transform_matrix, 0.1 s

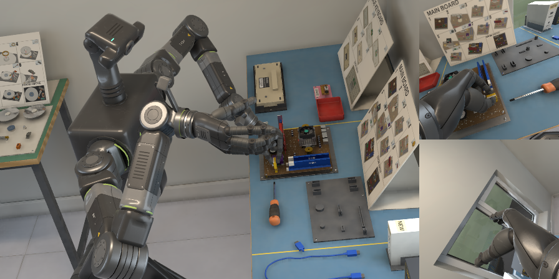R 455 -267 652, 87 49 1, 49 -87 -5, 96, tips 15 -12 123, 21 106 124, 4 106 125, -13 107 122, -28 104 102. L 326 311 62, 13 -33 -94, -96 -27 -4, 0, tips 15 -36 124, 17 -54 126, 7 -45 63, -10 -43 56, -22 -41 51. Base. Camera 751 -1354 1435, -29 76 -59, 96 24 -16
right matrix: 0.019 0.486 0.874 0.455 -0.046 -0.872 0.487 -0.267 0.999 -0.049 0.006 0.652; gripper: 0.096; thumb: 0.015 -0.012 0.123; index: 0.021 0.106 0.124; middle: 0.004 0.106 0.125; ring: -0.013 0.107 0.122; little: -0.028 0.104 0.102
left matrix: 0.242 -0.962 0.126 0.326 -0.906 -0.271 -0.326 0.311 0.348 -0.035 -0.937 0.062; gripper: 0.000; thumb: 0.015 -0.036 0.124; index: 0.017 -0.054 0.126; middle: 0.007 -0.045 0.063; ring: -0.010 -0.043 0.056; little: -0.022 -0.041 0.051
base: 0.000 0.000 0.000

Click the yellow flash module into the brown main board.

right matrix: 0.019 0.486 0.874 0.455 -0.047 -0.872 0.487 -0.267 0.999 -0.050 0.006 0.652
left matrix: 0.262 -0.957 0.122 0.328 -0.899 -0.288 -0.330 0.312 0.351 -0.023 -0.936 0.059; gripper: 0.001; thumb: 0.017 -0.047 0.120; index: 0.019 -0.042 0.121; ring: -0.010 -0.044 0.055; little: -0.021 -0.041 0.051
